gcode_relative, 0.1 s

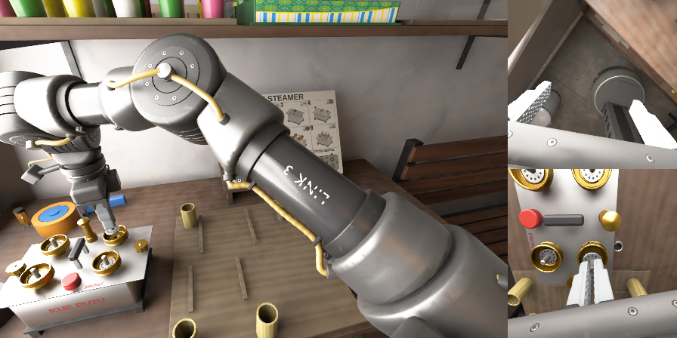R 609 -2 180, 0 0 -100, 99 -14 0, 7. L 361 396 281, 0 0 -100, 10 -99 0, 110. Base. Head -34 32. Camera 124 -50 542, 70 -48 -52, -56 -83 0

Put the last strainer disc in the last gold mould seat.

T1 G91 G1 X-0.1 Y-0.8 Z-0.9 A0.0 B0.0 C0.0 S0.0
